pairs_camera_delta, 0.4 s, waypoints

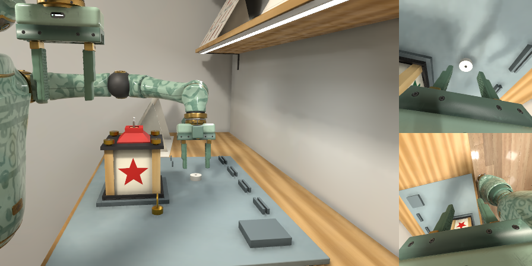R -201 -62 474, -2 98 18, -99 1 -16, 55. L -10 94 938, 1 100 -3, 99 -1 15, 57. Base. Camera 322, 2 -98 -18

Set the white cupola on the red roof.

R: position x=+0 y=+0 z=+0 | L: position x=+0 y=+29 z=+5 | base forward=+0 left=+0 turn_left=+0.0
